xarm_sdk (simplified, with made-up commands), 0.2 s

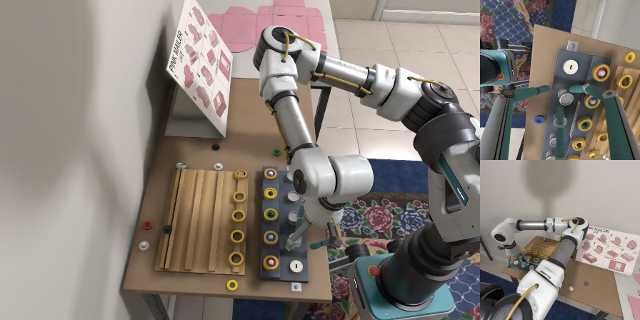R 424 -10 35, 15 -5 -99, 85 -50 15, 47, tips 0 -30 200, 25 15 199, -25 15 199. Camera 651 394 907, -10 -61 -79, -99 14 2
arm.set_servo_cartesian([423.7, -9.6, 35.0, 171.4, -2.0, 59.9])
arm.set_gripper_position(227)
arm.move_thumb(0.0, -30.4, 199.8)
arm.move_index(25.0, 15.4, 199.1)
arm.move_middle(-25.0, 15.3, 199.4)

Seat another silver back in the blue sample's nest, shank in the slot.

arm.set_servo_cartesian([423.8, -10.1, 39.6, 171.4, -2.0, 59.9])
arm.set_gripper_position(230)
arm.move_thumb(0.0, -30.6, 199.9)
arm.move_index(25.3, 15.3, 199.3)
arm.move_middle(-25.7, 15.3, 199.5)
